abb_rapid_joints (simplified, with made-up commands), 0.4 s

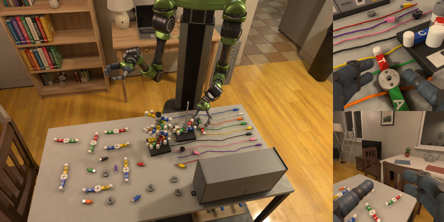R joints 28 9 141 34 -71 68, 570 -437 1098, 81 -58 -2, -57 -81 14, 44, tips 0 -31 145, 12 30 146, -12 30 146. L joints -10 -11 123 34 -63 63, 559 106 787, 86 2 -50, -10 -97 -22, 44, tips 0 31 145, 12 -30 147, -12 -30 147. Torso joints 460. Base. Camera 1501 7 1837, -69 -9 -72, -15 99 2
T_ROB_R: MoveAbsJ [28.2,8.9,140.7,34.4,-70.5,68.0], v10, fine, tool0;
T_ROB_R: g_MoveTo 44.3;
T_ROB_R: Set_thumb [0.0,-31.2,145.1];
T_ROB_R: Set_index [11.5,30.0,146.2];
T_ROB_R: Set_middle [-11.5,30.3,146.2];
T_ROB_L: MoveAbsJ [-9.8,-11.4,122.5,33.8,-62.9,63.0], v10, fine, tool0;
T_ROB_L: g_MoveTo 43.9;
T_ROB_L: Set_thumb [0.0,30.8,145.4];
T_ROB_L: Set_index [11.5,-30.2,146.8];
T_ROB_L: Set_middle [-11.5,-30.2,146.8];
Set_torso [460.4];
Set_base [0.0,0.0,0.0];

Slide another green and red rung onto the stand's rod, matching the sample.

T_ROB_R: g_MoveTo 44.0;
T_ROB_R: Set_thumb [0.0,-31.9,145.6];
T_ROB_R: Set_index [11.5,30.2,146.2];
T_ROB_R: Set_middle [-11.5,30.4,146.1];
T_ROB_L: MoveAbsJ [-9.7,-11.7,121.3,34.4,-61.6,61.9], v30, fine, tool0;
T_ROB_L: g_MoveTo 29.7;
T_ROB_L: Set_thumb [0.0,23.0,145.4];
T_ROB_L: Set_index [11.5,-22.1,146.8];
T_ROB_L: Set_middle [-11.5,-22.2,146.8];
